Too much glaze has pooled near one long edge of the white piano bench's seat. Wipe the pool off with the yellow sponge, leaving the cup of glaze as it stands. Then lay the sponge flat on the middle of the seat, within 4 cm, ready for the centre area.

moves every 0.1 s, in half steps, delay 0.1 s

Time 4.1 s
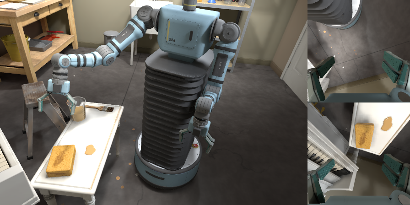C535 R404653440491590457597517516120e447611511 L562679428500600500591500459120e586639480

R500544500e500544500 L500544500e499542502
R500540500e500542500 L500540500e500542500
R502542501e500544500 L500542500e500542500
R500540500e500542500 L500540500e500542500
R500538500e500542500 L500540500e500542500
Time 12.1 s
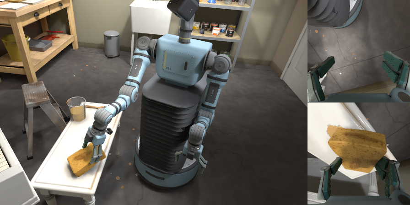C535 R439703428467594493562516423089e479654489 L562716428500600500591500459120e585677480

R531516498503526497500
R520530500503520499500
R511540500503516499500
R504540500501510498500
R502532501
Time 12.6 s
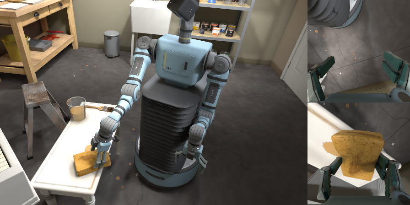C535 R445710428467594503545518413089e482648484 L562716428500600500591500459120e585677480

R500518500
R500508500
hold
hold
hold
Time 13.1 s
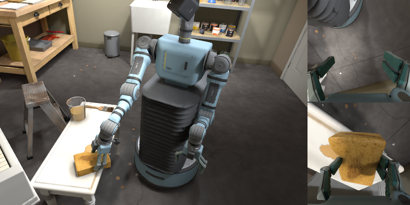C535 R445713428468595503544518412090e481646483 L562716428500600500591500459120e585677480

hold
hold
R495504511
R491504522
R487504531
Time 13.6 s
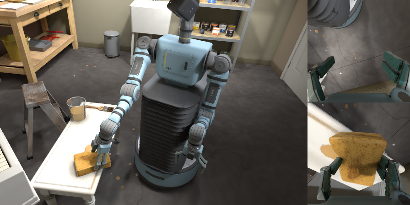C535 R445713429468595502544517412090e481648484 L562716428500600500591500459120e585677480

R485502537
R483504541
R482504542
R483504541
R481504540502502501500
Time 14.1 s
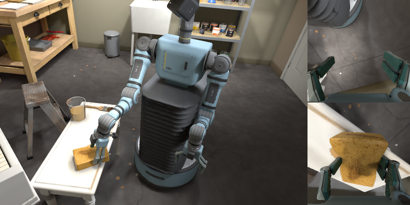C535 R441713439468595501545516412090e482659493 L562716428500600500591500459120e585677480

R481504540
R483502541
R483504541
R483504541
R483504541
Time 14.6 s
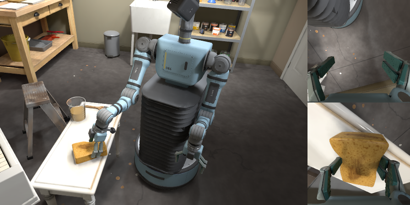C535 R437713448468595502544516412090e480665501 L562716428500600500591500459120e585677480

R483502541
R482502542
R483504541
R483504541
R483502541
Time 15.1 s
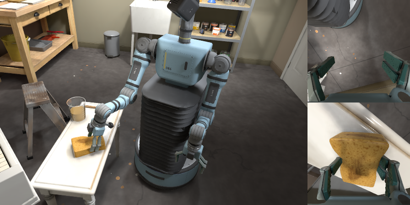C535 R433714458468595502544516412090e477670510 L562716428500600500591500459120e585677480

R484502539
R484502539
R483502541
R482502542
R483502541
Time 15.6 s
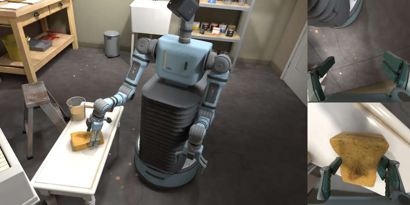C535 R429714467468595502544517412090e473672519 L562716428500600500591500459120e585677480

R484502539
R485502535
R488502530
R492502518
hold
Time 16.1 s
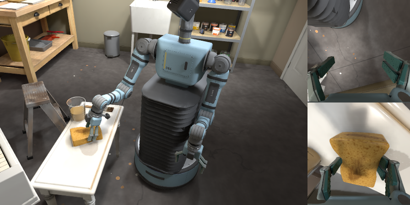C535 R425714476468595502544517412090e468673528 L562716428500600500591500459120e585677480

hold
hold
R499502502502500501531
hold
hold
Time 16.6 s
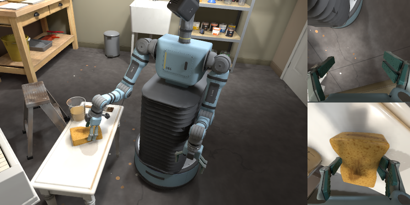C535 R425714477468595503543517412090e468673528 L562716428500600500591500459120e585677480

R500500500500498500500
hold
hold
R502496501
R504486500498500504500
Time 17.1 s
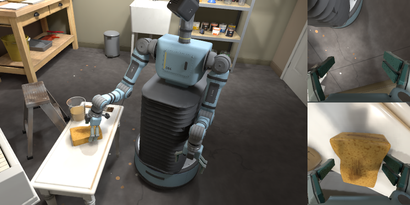C535 R425714477468595503544518412120e468673529 L562716428500600500591500459120e585677480

R509472499495500507500
R515454500494498510500
R518436499494496515500
R514428497493496517500
R507432499493498517500
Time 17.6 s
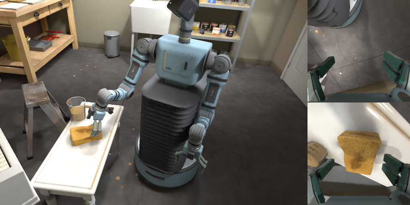C535 R428704477460592497544517412120e471674530 L562716428500600500591500459120e585677480

R503446499494498515500
R500464500498500510500
R500482500
hold
R500500500500500500500
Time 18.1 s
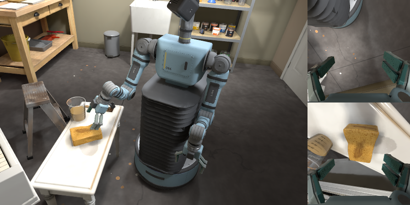C535 R429692476451587493544517412120e473675528 L562716428500600500591500459120e585677480

hold
hold
hold
hold
hold
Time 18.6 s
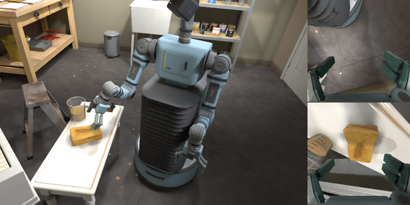C535 R429692476451587493544517412120e473675528 L562716428500600500591500459120e585677480

hold
hold
hold
hold
hold
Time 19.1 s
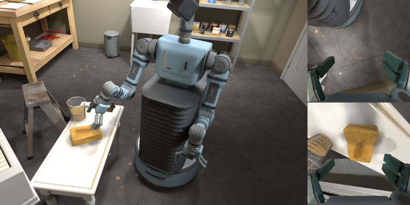C535 R429692476451587493544517412120e473675528 L562716428500600500591500459120e585677480

hold
hold
hold
hold
hold
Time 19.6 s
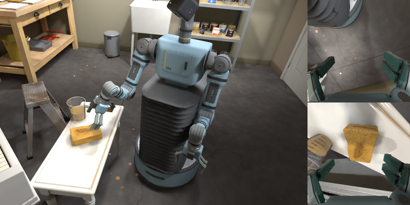C535 R429692476451587493544517412120e473675528 L562716428500600500591500459120e585677480

hold
hold
hold
hold
hold
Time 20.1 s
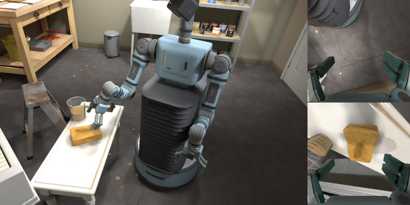C535 R429692476451587493544517412120e473675528 L562716428500600500591500459120e585677480

done
